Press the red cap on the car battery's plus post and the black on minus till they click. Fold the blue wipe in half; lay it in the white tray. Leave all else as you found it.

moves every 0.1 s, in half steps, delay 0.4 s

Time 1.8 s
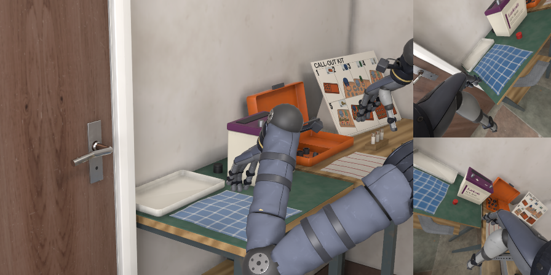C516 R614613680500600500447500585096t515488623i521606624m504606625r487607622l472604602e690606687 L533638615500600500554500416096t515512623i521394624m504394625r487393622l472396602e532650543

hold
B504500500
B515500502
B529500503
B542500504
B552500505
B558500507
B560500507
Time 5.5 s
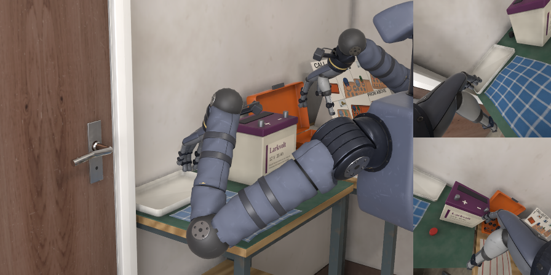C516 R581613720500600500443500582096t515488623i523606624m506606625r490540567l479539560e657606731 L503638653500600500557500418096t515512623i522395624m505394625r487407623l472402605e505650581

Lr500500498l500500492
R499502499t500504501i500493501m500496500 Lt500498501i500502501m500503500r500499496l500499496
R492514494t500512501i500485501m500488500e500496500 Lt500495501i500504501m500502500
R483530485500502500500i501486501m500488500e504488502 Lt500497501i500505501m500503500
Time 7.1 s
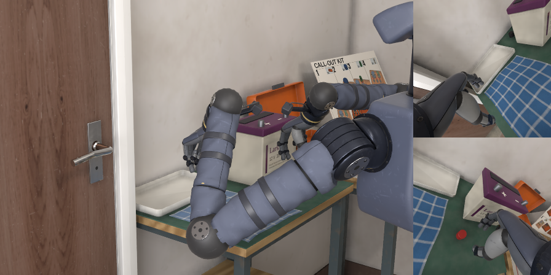C516 R562648706500600500452500588043t515518624i524575626m506576625r490540566l479539559e643608728 L503638653500600500557500418079t515500625i523406626m506406625r490460566l479461560e505650581

Lt500505499i500498500m500498500r500500502l500500501
Lr500500502
hold
R500502500
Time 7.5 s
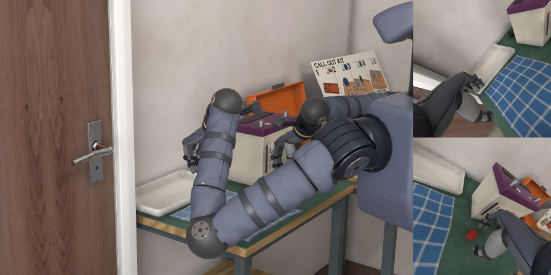C516 R559655702500600500454500589042t515518624i524575626m506575625r490540566l479539559e637613726 L503638653500600500557500418058t515487625i523414626m506414625r490460564l479461558e505650581

R496514504
R490528510
R488540508
R491546505t500504500i500495500m500496500
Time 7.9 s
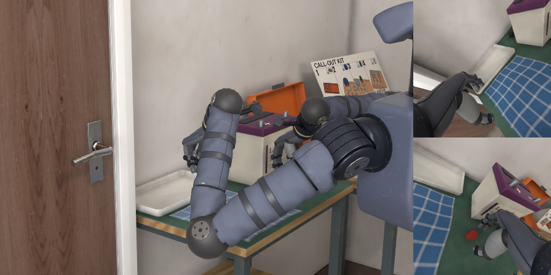C516 R559655702500600500454500589042t515518624i524575626m506575625r490540566l479539559e637613726 L503638653500600500557500418070t515495624i523410626m506410625r490460566l478461559e505650581

R496542504t500512500i500487500m500488500e504516499
R500534500m500488500e506510500
R500518500t500506500m500494500
Rt500504499i499496499m500497499
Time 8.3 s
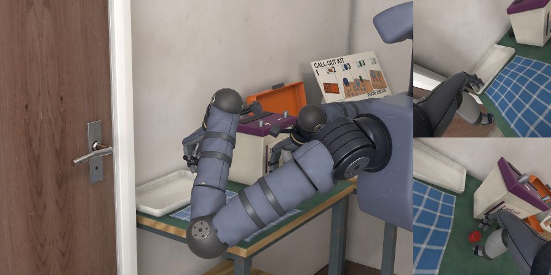C516 R557661704500600500454500589042t515518624i524574626m506575625r490540566l479539559e637616725 L503638653500600500557500418070t515495624i523410626m506410625r490460566l478461559e505650581

Rt502518494i498491497m499491496r500500498l500501498
Rt503529489i498486495m499486494r500500497l501500497
Rr500500497l501500497
Ri498486495m500485494r500500497l501500497
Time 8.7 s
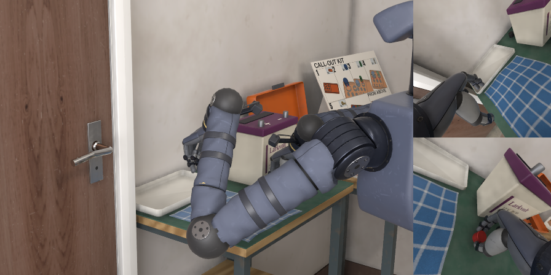C516 R556667704500600500454500589023t515527625i524563626m506566626r490540566l479539559e637619725 L503638653500600500557500418070t515495624i523410626m506410625r490460566l478461559e505649581

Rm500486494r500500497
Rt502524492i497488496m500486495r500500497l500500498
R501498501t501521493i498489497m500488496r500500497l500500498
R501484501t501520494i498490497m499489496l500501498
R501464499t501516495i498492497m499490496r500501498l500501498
